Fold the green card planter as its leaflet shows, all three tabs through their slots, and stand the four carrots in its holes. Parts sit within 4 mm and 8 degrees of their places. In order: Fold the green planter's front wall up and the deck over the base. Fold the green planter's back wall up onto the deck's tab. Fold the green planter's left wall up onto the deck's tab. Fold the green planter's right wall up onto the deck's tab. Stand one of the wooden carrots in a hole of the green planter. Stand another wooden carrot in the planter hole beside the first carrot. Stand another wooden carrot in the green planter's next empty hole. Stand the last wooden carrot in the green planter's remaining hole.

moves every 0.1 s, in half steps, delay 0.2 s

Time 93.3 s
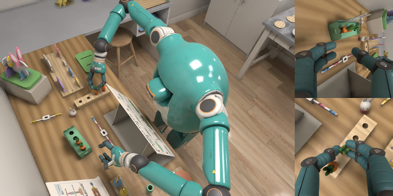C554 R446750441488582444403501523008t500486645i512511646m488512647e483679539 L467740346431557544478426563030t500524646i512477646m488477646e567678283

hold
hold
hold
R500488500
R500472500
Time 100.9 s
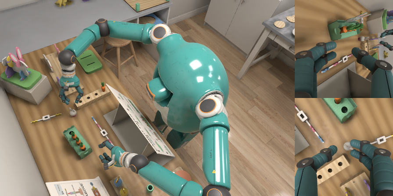C554 R424736410502593463401496487025t500478646i512521647m488521647e453688496 L467740346431557544478426563030t500524646i512477646m488477646e567678283

R545498599487468490500
R545500599486468492500
R543496599486468492500
R545500599486468492500
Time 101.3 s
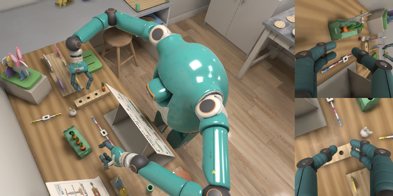C554 R435735431516588456406500465025t500478646i512521647m488521647e463686518 L467740346431557544478426563030t500524646i512477646m488477646e567678283

R547504596488472492500
R545508586492478494500
R538524548495486496500
R529538509
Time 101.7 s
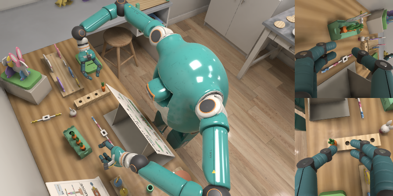C554 R445735452531582452416500446025t500478646i512521647m488521647e476681533 L467740346431557544478426563030t500524646i512477646m488477646e567678283

R516530494
hold
hold
hold
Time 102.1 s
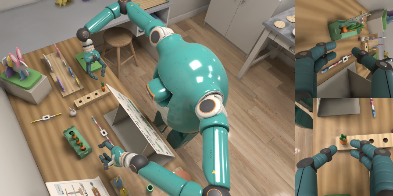C554 R450740455534581452418500443025t500478646i512521647m488521647e481679537 L467740346431557544478426563030t500524646i512477646m488477646e567678283

R509514489
R518528480
R521532477
R518530480500502500500
R515526482
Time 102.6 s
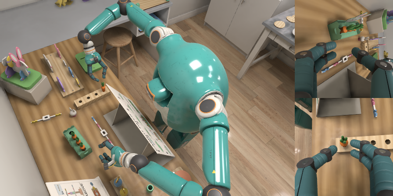C554 R452743453534581453418500443025t500478646i512521647m488521647e480681536 L467740346431557544478426563030t500524646i512477646m488477646e567678283

R510518487t500505500i500495500m500495500
R506510492i500494500
R504506495t500505500i500494500m500495500
Rt500505500i500494500m500495500
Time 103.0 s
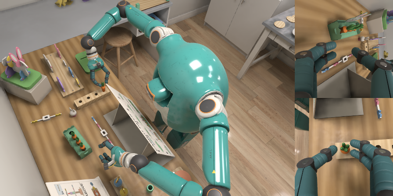C554 R455749449533581452418501443024t500479646i512520647m488520647e479685536 L467740346431557544478426563030t500524646i512477646m488477646e567678283

Rt500505500i500494500m500495500
Rt500505500m500495500
Rt500503499i500497499m500497499
Rt500503498
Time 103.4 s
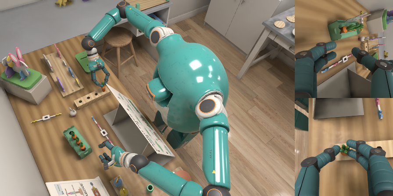C554 R456749449533581452418500443010t500486646i512512647m488514647e479685536 L467740346431557544478426563030t500524646i512477646m488477646e567678283

Rt500505498i500496498m500496498
R500498500m500496499
R500488500
R500474500
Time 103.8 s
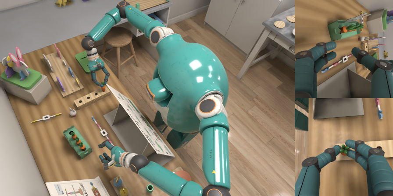C554 R456749449533581452418500443008t500487645i512511647m488512647e479685536 L467740346431557544478426563030t500524646i512477646m488477646e567678283

R500458500
R497446497500502500500
R487436481500510500500
R474432460500520500500
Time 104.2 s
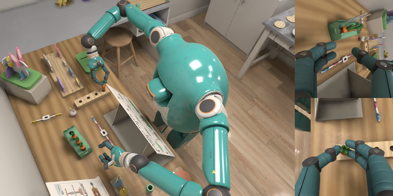C554 R456744449533581452418500443007t500487645i512511647m488512647e480682536 L467740346431557544478426563030t500524646i512477646m488477646e567678283

R458454433498530499500e467504470
R446482414498536499500
R442496406500538500500
R440500405500538500500
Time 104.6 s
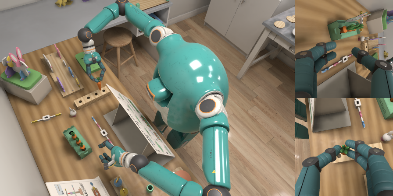C554 R450732440526581448411500455007t500487645i512511647m488512647e476680533 L467740346431557544478426563030t500524646i512477646m488477646e567678283

R440496405500540500500
R442496406500540500500
R443496406499540502500
R442498406499540502500
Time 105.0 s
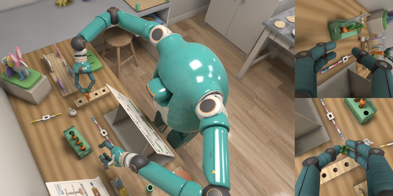C554 R437731420512582443402501482007t500487645i512511647m488512647e465687519 L467740346431557544478426563030t500524646i512477646m488477646e567678283

R442498406500538500500
R448498406500538500500
R475502405499534502500e474500416
R505510410499526502500e481502426
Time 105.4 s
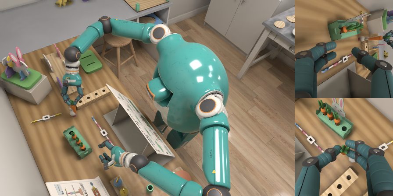C554 R424731399495582443401502510007t500487645i512511647m488512647e455690501 L467740346431557543478426563030t500524646i512477646m488477646e567678283

R520520432499516502500e490510445
R520526456
R512516479
hold
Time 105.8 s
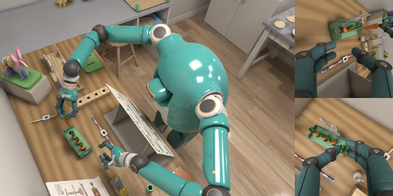C554 R423733381484582445404501529007t500487645i512511647m488512647e451691485 L467740346431557544478426563030t500524646i512477646m488477646e567678283

hold
hold
hold
R500518491509488500500
R500536485515478500500
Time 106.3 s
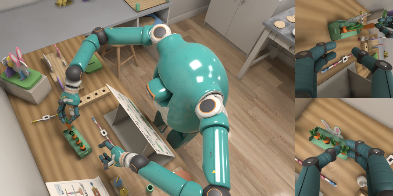C554 R424735378483582445405501530007t500487645i512511647m488512647e451692483 L467740346431557544478426563030t500524646i512477646m488477646e567678283

R499544487511478500500
R499544497504484500500
R499542502500488500500
R499538502500490500500
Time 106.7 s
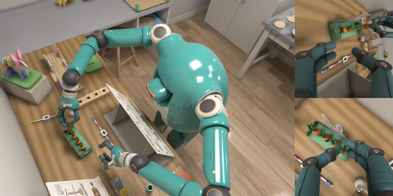C554 R424741376490585449402499518007t500487645i512511647m488512647e451694478 L467740346431557544478426563030t500524646i512477646m488477646e567678283

R501530498500492500500
R501524498500494500500
R500516500
R499510502t500503499i500497499m500497499
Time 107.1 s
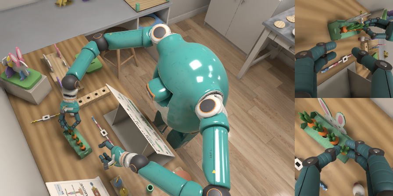C554 R424749376494585448401499511007t500487645i512511647m488512647e452698477 L467740346431557544478426563030t500524646i512477646m488477646e567678283

Rt500501500i500499500m500499500
R500504500t500499500i500501500m500501500
Rt500498500i500503500m500503500
Rt500496500i500504500m500504500
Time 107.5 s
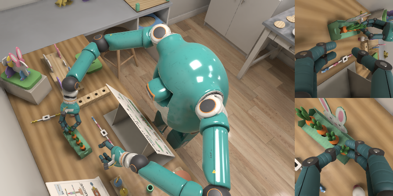C554 R424751376495585448400499509007t500487646i512511647m488511647e452699477 L467740346431557544478426563030t500524646i512477646m488477646e567678283

Rt500495500i500505500m500505500
Rt500495500i500506500m500506500
Rm500504500
hold
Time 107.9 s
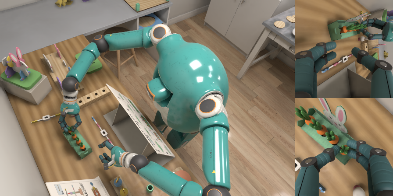C554 R424752376495585448400499509014t500483646i512515647m488515647e452700477 L467740346431557544478426563030t500524646i512477646m488477646e567678283

hold
hold
hold
R500486509t500498500i500502500m500502500
R500470520
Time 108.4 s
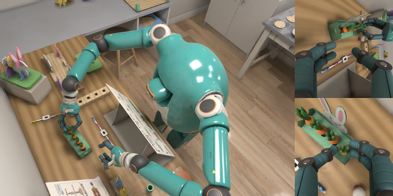C554 R424752376495585448400499509022t500480646i512519647m488519647e452700477 L467740346431557544478426563030t500524646i512477646m488477646e567678283

R494458532498506499500
R484456541498510499500e499472541
R465454552498514499500e500468544
R452454557498516499500
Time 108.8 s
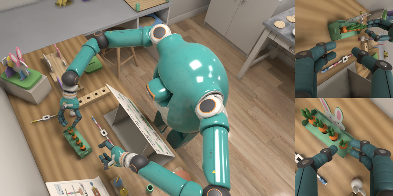C554 R423745381493585448401500512025t500478646i512521647m488521647e452697481 L467740346431557544478426563030t500524646i512477646m488477646e567678283

R445454559496516498500
R445458554496516498500
R453466545498514499500
R465474533498510499500
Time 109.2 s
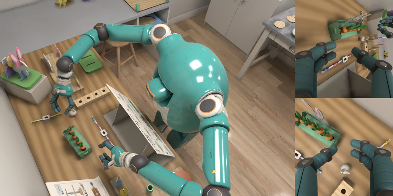C554 R413735393488584447403501524025t500478646i512521647m488521647e452691490 L467740346431557544478426563030t500524646i512477646m488477646e567678283

R481486518
R494496504500502500500
hold
hold
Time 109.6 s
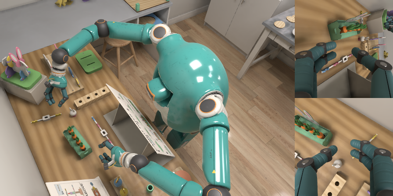C554 R406731399485584447404502529025t500478646i512521647m488521647e453688494 L467740346431557544478426563030t500524646i512477646m488477646e567678283

hold
hold
hold
hold
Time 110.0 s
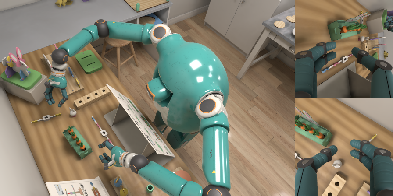C554 R406731399485584447405501530025t500478646i512521647m488521647e453688494 L467740346431557544478426563030t500524646i512477646m488477646e567678283

hold
hold
hold
hold
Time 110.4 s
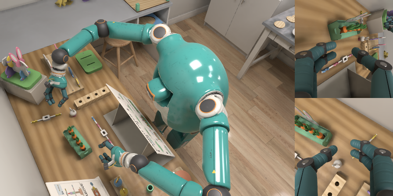C554 R406731399485584447405501530025t500478646i512521647m488521647e453688494 L467740346431557544478426563030t500524646i512477646m488477646e567678283

done
